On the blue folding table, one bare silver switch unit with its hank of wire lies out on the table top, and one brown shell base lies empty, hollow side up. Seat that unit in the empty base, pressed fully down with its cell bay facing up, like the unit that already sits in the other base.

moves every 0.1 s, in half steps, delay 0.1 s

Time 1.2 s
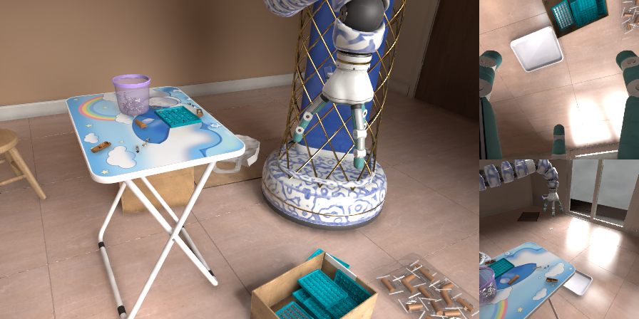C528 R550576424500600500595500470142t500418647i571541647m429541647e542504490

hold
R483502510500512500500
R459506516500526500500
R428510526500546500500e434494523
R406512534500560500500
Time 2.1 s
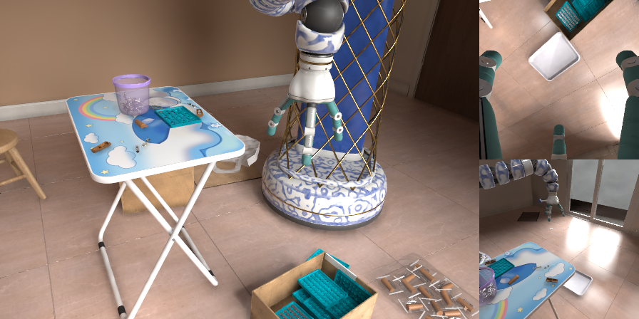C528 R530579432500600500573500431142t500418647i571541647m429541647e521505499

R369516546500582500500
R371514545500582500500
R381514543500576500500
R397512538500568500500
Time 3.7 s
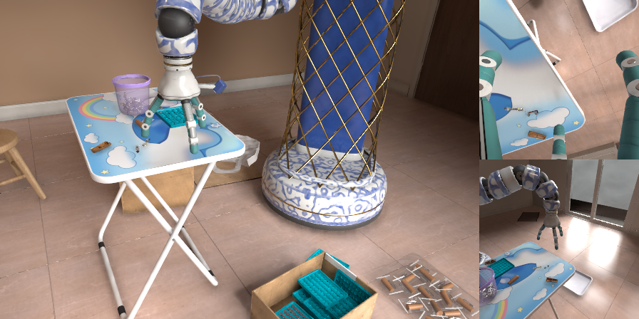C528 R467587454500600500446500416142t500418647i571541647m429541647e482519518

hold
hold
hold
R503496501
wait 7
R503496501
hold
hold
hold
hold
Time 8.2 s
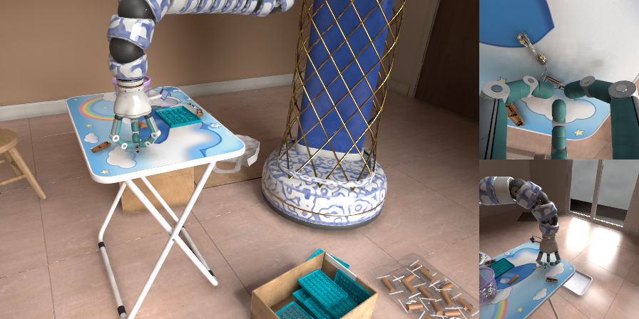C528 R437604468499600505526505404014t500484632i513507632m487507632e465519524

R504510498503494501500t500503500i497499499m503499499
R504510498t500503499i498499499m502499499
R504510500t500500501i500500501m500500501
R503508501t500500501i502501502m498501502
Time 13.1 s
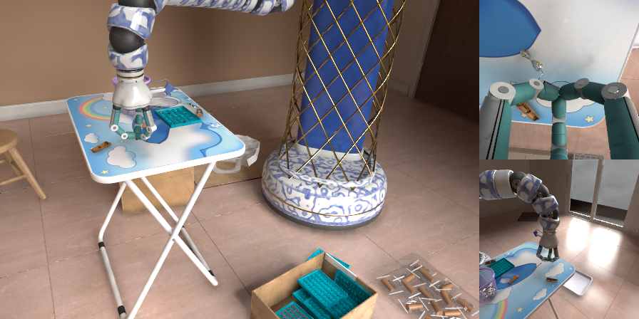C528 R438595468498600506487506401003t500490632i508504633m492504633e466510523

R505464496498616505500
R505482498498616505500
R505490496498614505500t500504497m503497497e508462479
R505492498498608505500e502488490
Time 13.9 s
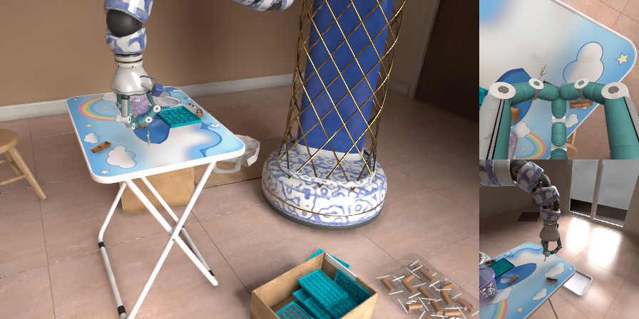C528 R439589466500600506403501475003t500491632i508504633m492504633e468500520

R504500498500598504500e497516497
R504498498500598504500e497510499
R504500498500596504500
R504498498500598504500e498506496
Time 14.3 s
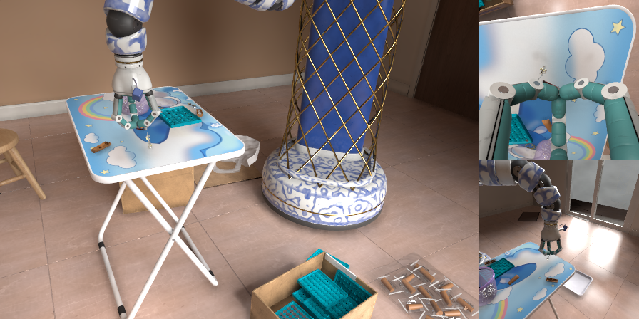C528 R439590466500600506404499528003t500491632i508504633m492504633e467501520

R505496498500600504500e500500496
R504498498500602504500e496510502
R504498498500600504500e496512502
R505500498500600504500e499506498
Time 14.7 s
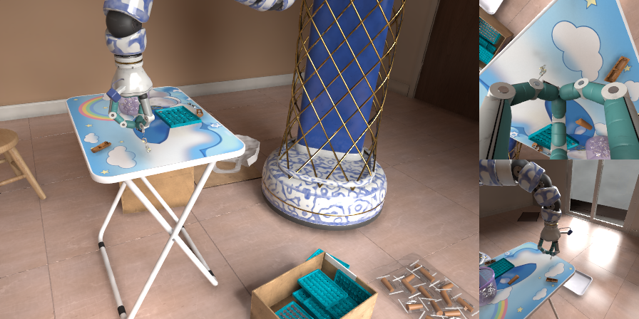C528 R440589465501600505433497574003t500491632i508504633m492504633e467501519

R505500498500600504500i497496496m502497498e496518502
R505498496500598504500e498510501
R503498497501588502500e492526501
R501496497501572502500e492526506
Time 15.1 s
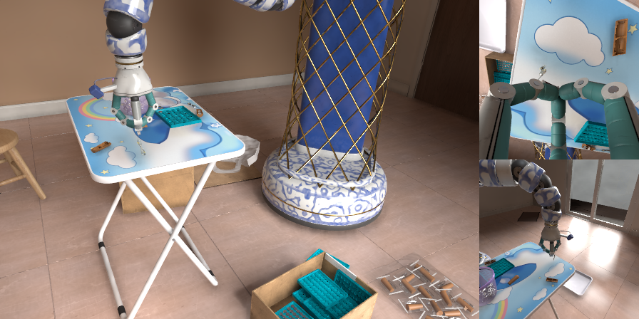C528 R440590465501600505481496598003t500491632i509503632m491504633e467502519

R502496499501548502500
hold
hold
hold
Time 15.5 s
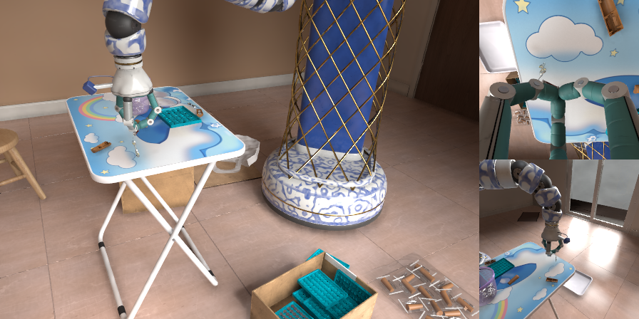C528 R440590464502600505507495600003t500491632i509503632m491504633e467504520

Ri496498497m504498497
hold
R497500503500502500500e494522501
R485506507500508500500e485536507
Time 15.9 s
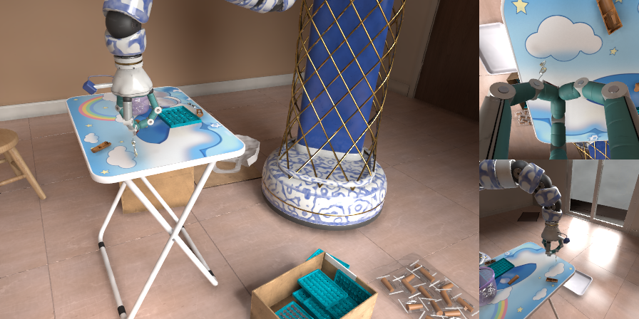C528 R440590464502600505508495600003t500491632i509504632m491504633e467505520

R470514511498516501500
R454522514498524501500
R443530519499530503500
R437530520499532503500
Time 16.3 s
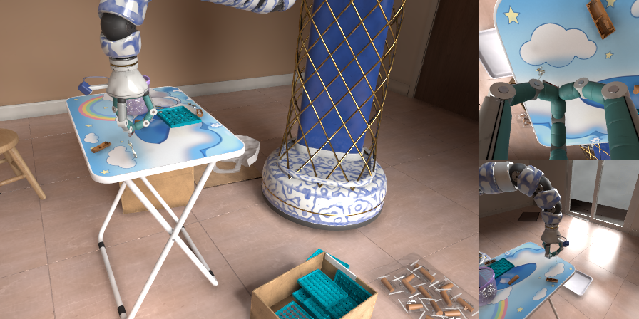C528 R435592466502600504516495599003t500491632i509504632m491504633e463510521

R437530522499532503500
R443528524499530503500
R452526526499528503500
R460524529501524502500
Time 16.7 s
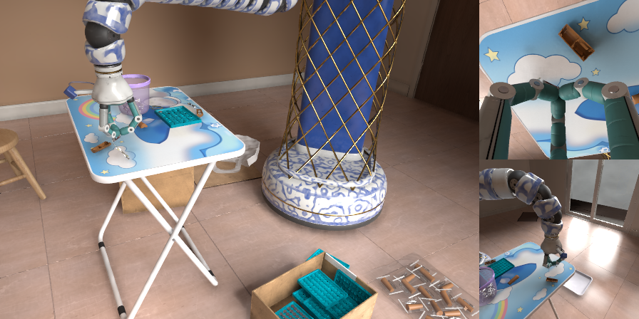C528 R425597469502600503533496594003t500491632i509504632m491504633e458514522

R468522530501522502500t500503498i496499498m504498498
R470522531503520501500t500502498i497500499m503499498
R474518529503518501500
R479514523500514500500
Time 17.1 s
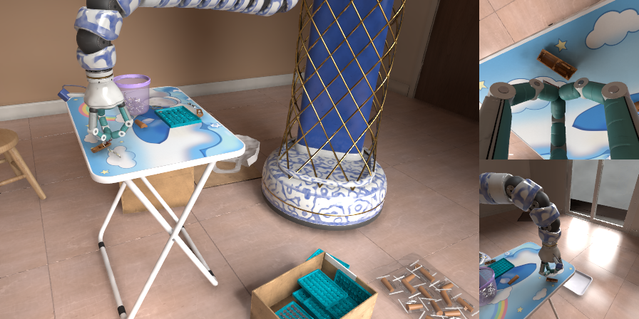C528 R419602474502600504545496589003t500491632i509504633m491504633e455515524

R488508517500510500500i497499498m503498498e492492501
Re497492497
R499498503
R501496502
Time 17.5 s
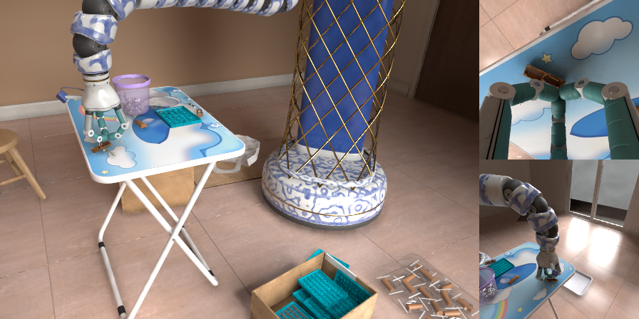C528 R417604476503600504550495587003t500491631i509504633m491504633e454514524

hold
R501496502
hold
hold
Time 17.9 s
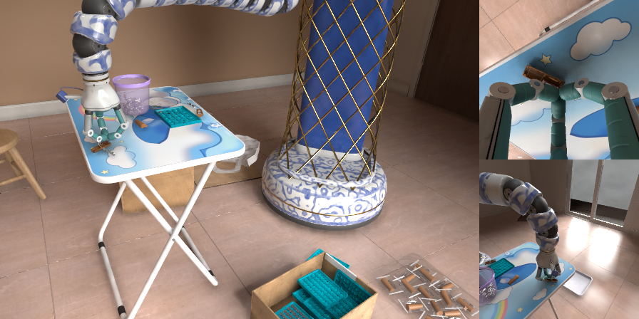C528 R417603476503600504550495587003t500491631i509504633m491504633e454513524

R503498501501500502500t500503498i494498496m506497496
R503500501501502502500t500504498i494497496e504498494
R503502501m507497495
R503504501
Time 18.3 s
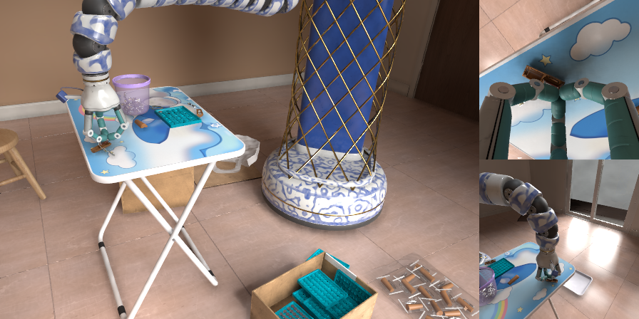C528 R417604476502600504550495586003t500491632i509504633m491504633e455512523

R501504502i493497495
R503504501
R503506501t500504497m508496494
R503506501t500505497i492496494
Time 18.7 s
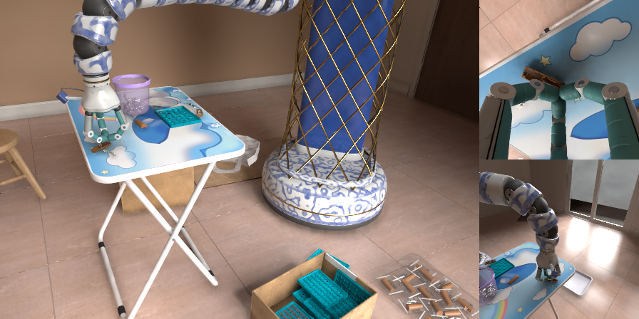C528 R417604476502600504551495586003t500491632i508505633m491504633e455513523

Rt500506496i491495493m509495493
R503504501
hold
hold
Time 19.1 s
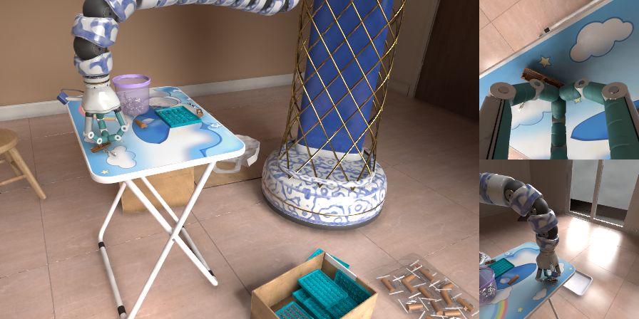C528 R417605476502600504551495586003t500491632i508505633m491504633e455513523

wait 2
R503502501
R503506501
R503508501502500499500
R502512499
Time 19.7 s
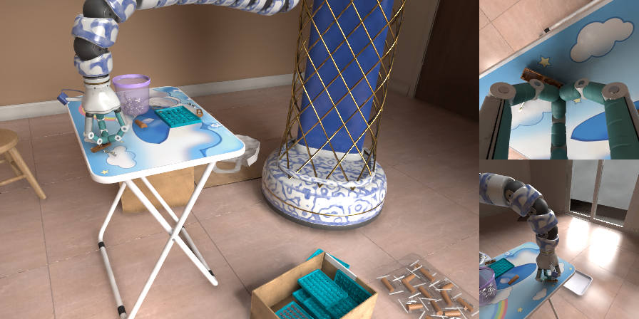C528 R417605476502600504551495586003t500491632i508505633m491504633e455514523

R502514499
R503516501504500498500
R503518503e513548485
R504520505e519542485
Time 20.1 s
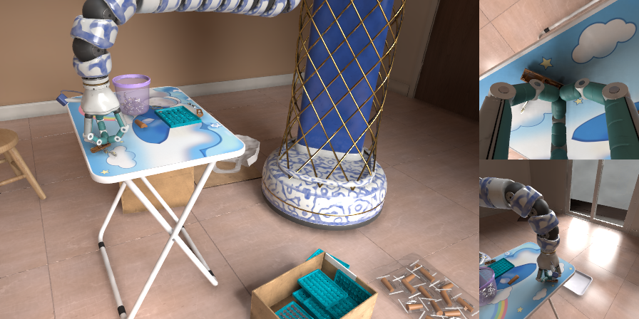C528 R416606475502600505551495586003t500492631i508505632m491505632e456520522

Re517528490
R506516508
hold
hold
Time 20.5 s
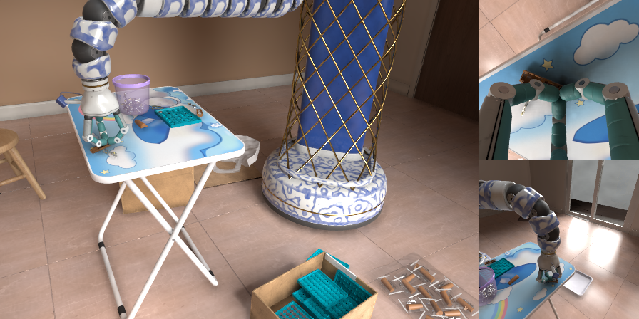C528 R416606475502600505551494586003t500492631i508505632m491505632e458521520

hold
R507516510
R507520510
hold
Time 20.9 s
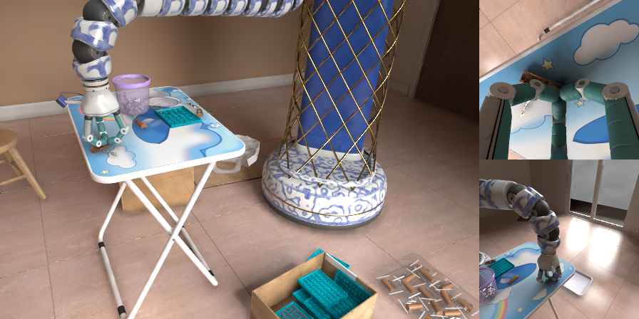C528 R417606476502600505551494586003t500491631i509505632m491505632e458518520

hold
hold
hold
R504516505502500499500t500504498i492496495m508496495
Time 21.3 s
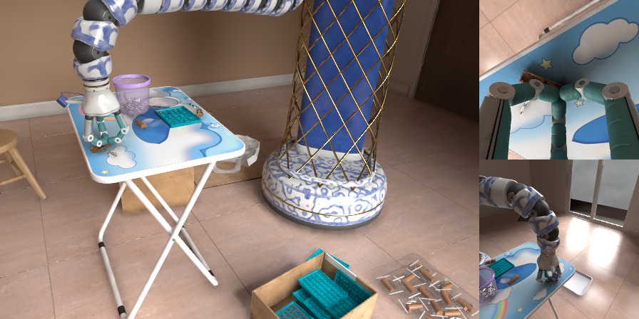C528 R417606476502600505551495586003t500491631i509505632m491505632e458517520

R504512505501500502500t500504499i493496496m507496496
R504506505497500503500t500503499i494497497m506497497
R505502506495500504500i495497497
R504500505m505498497
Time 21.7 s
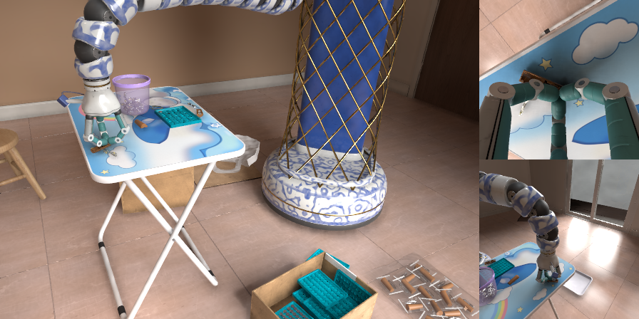C528 R417606476501600503551497586003t500491631i508505632m491505632e458511519

Rt500502499
R503500503498500501500m505498498
Ri496498498
hold
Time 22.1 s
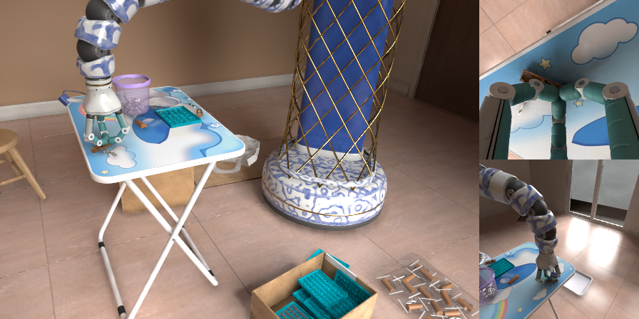C528 R417606476500600502551498586003t500491632i509505632m491504632e458508520

Rm504498498
hold
R503498501
hold
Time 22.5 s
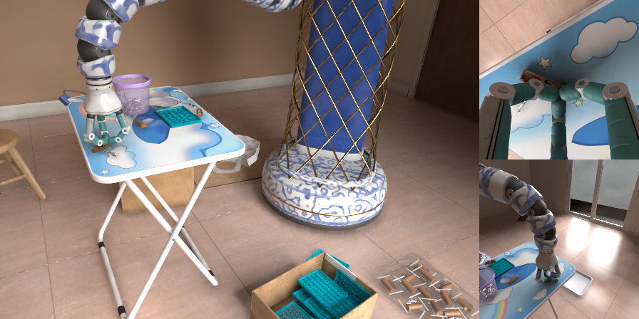C528 R417606476500600502551498586003t500491632i508505632m492504632e458507520

hold
hold
hold
hold
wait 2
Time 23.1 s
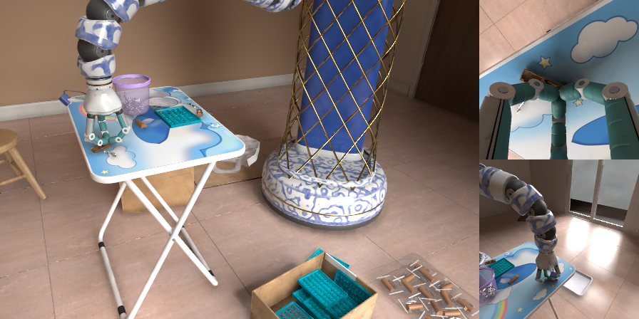C528 R417606476500600502551498586003t500491632i508505632m492504632e458507520

hold
Rt500501499i498499499m502499499
Rt500500501i499500500m501500500
Rt500498500i502501500m498501500
Rt500495500i504502500m496502500
Rt500494500i505503500m495503500
hold
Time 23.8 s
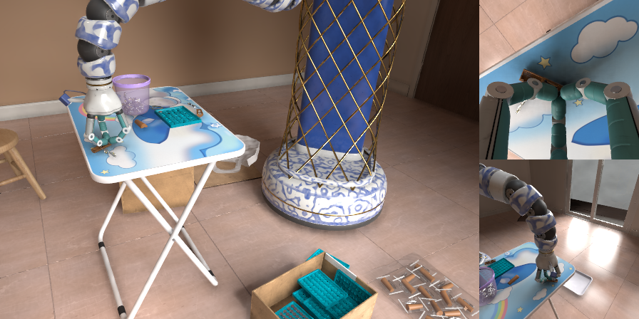C528 R417606476500600502551498586009t500487631i511506632m489506632e458507520

hold
Rt500498500
hold
R501496502
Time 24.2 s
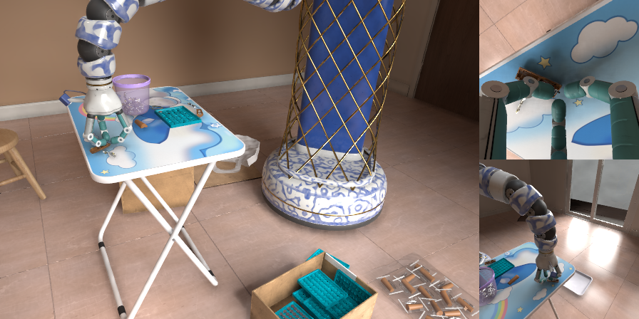C528 R417606476500600502551498586015t500484631i513508633m487507632e458507520

R502494504t500499501e507504497
R502490505e507500497
R505484506500498500500t500500501e509496496
R503476507498496501500t500501500e506486499
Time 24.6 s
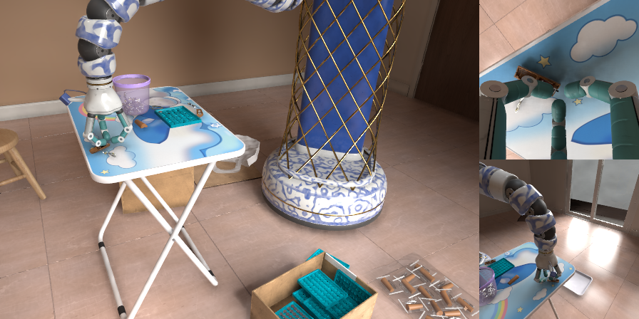C528 R417605477500600502551498586015t500483632i513508633m487507632e459506520

R504472505497494499500t500501500e506478504
R504470505496494500500e504478505
R504476505
R506484504
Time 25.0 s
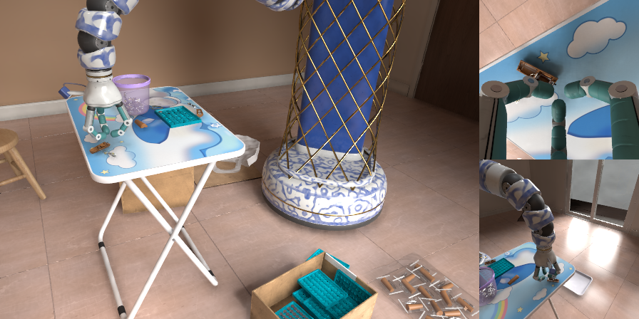C528 R417601477500600500548500588015t500484632i513508633m487507632e460501520

R503490503500498500500
hold
hold
hold
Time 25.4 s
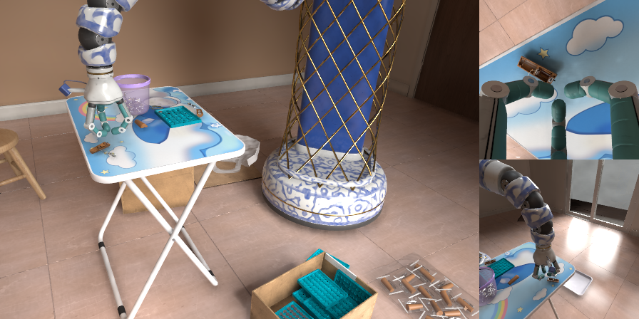C528 R418600478500600500547500588015t500484632i513508633m487507632e460500521

hold
hold
R501498502
R498498501
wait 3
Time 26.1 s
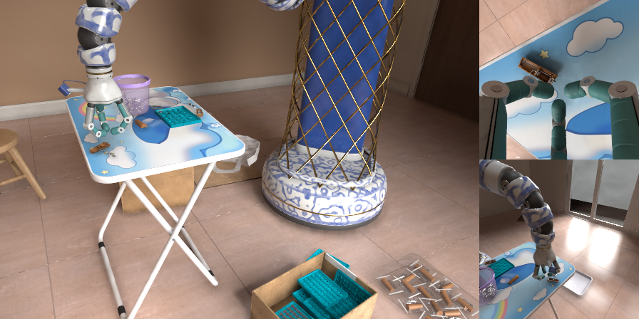C528 R417600478500600500547500588015t500484632i513508633m487507632e460501521

hold
R507478506500496500500t500488501i511506500m489507500e507488501
R509458509501490502500t500485502i513507500m487508500e513472501
R511442510501486502500e525464502
R512434512501484502500t500494500e536472501
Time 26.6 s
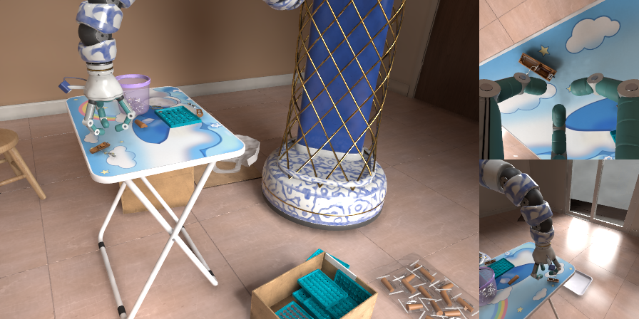C528 R418596478500600500544500590040t500471634i524514633m476514632e462497521

R512430512500482500500t500498499e547488501
R516426517500480500500i501501500e553496500
R515430519502480499500t500500499e551498501
R510446513e537500499
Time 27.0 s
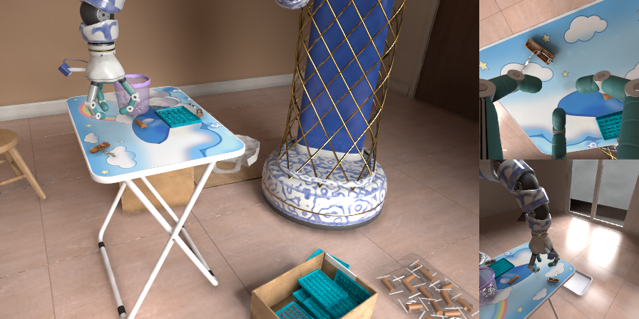C528 R420585480500600499534501594045t500469633i526515633m474515632e469493522

hold
R502486504
hold
hold
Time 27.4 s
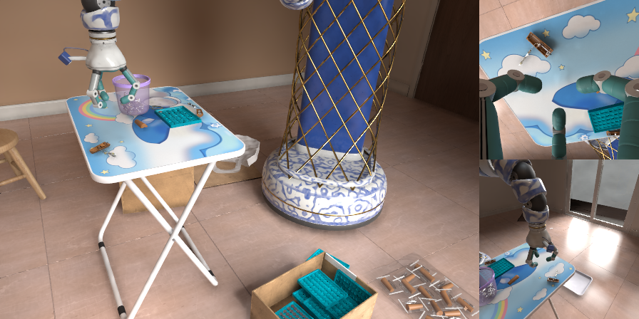C528 R421581481500600500531500595045t500469633i526515633m474515632e471493522

R503498501
R503498501
hold
hold
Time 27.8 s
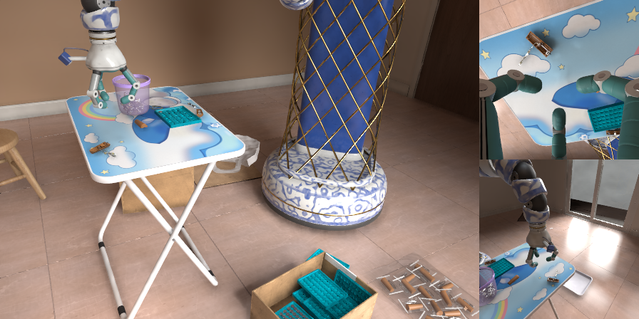C528 R421581481500600500531500595045t500469633i526515633m474515632e471493521

hold
hold
hold
hold
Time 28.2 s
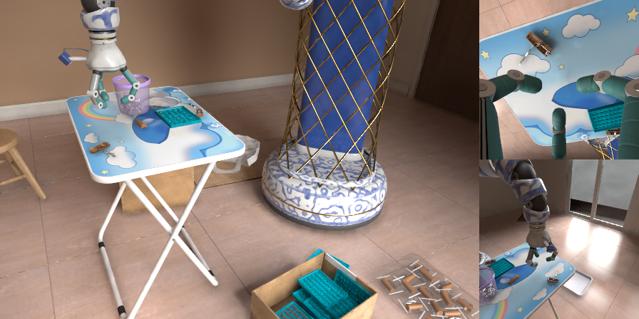C528 R421581481500600500531500595045t500469633i526515633m474515632e471493521

hold
hold
hold
hold
